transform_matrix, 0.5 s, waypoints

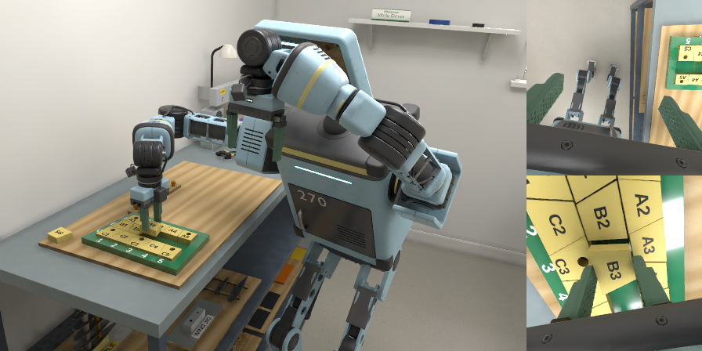R 426 -388 916, -1 0 -100, -98 -20 1, 42. L 431 -35 1225, 1 0 -100, 0 -100 0, 110. Base. Camera 1132 492 1513, -76 -54 -37, -60 80 6
right matrix: 0.197 -0.980 -0.008 0.426 -0.980 -0.197 -0.002 -0.388 0.001 0.008 -1.000 0.916; gripper: 0.042
left matrix: 1.000 -0.001 0.006 0.431 -0.001 -1.000 0.002 -0.035 0.006 -0.002 -1.000 1.225; gripper: 0.110
base: 0.000 0.000 0.000

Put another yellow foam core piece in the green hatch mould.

right matrix: 0.202 -0.979 -0.003 0.426 -0.979 -0.202 0.000 -0.388 -0.001 0.003 -1.000 0.909
left matrix: 1.000 -0.002 0.006 0.431 -0.002 -1.000 0.001 -0.035 0.006 -0.001 -1.000 1.225
